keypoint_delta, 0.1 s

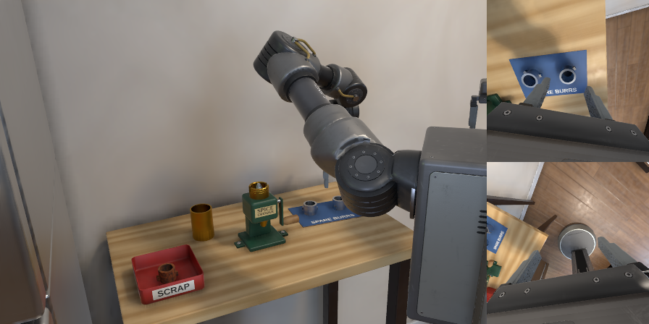R 565 323 957, 0 100 0, 91 0 -41, 110. L 246 513 1162, -1 100 -1, 100 1 -9, 66. Camera 1436, -2 35 94, 100 6 0

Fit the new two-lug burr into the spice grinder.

R500500500 L500522500500500503500500504
